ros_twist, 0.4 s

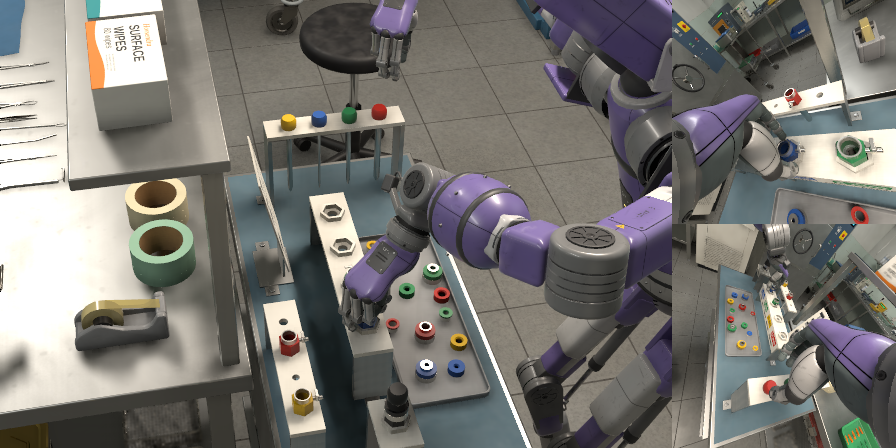R 375 -287 274, 0 0 -100, 56 83 0, 40, tips 15 19 125, 24 74 125, 6 74 125, -10 40 66. L 520 151 134, 0 0 -100, -86 -50 0, 24, tips 15 -20 124, 15 -74 126, 7 -44 73, -10 -40 65. Base. Camera 773 1155 1268, -15 -72 -68, -98 19 1

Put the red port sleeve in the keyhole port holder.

right_twist: {linear: {x: 0.000, y: 0.000, z: 0.000}, angular: {x: 0.00, y: 0.00, z: 0.00}}
right_gripper: {position: 0.039}
right_thumb: {thumb_x: 0.000, thumb_y: 0.000, thumb_z: 0.000}
right_index: {index_x: 0.000, index_y: 0.000, index_z: 0.000}
right_middle: {middle_x: 0.000, middle_y: 0.000, middle_z: 0.000}
right_ring: {ring_x: 0.000, ring_y: 0.000, ring_z: 0.000}
left_twist: {linear: {x: 0.053, y: 0.005, z: 0.090}, angular: {x: 0.00, y: 0.00, z: -0.67}}
left_gripper: {position: 0.024}
left_thumb: {thumb_x: 0.000, thumb_y: 0.000, thumb_z: 0.000}
left_index: {index_x: 0.000, index_y: 0.000, index_z: 0.000}
left_middle: {middle_x: 0.000, middle_y: 0.000, middle_z: 0.000}
left_ring: {ring_x: 0.000, ring_y: 0.000, ring_z: 0.000}
cmd_vel: {linear: {x: 0.000, y: 0.000}, angular: {z: 0.000}}
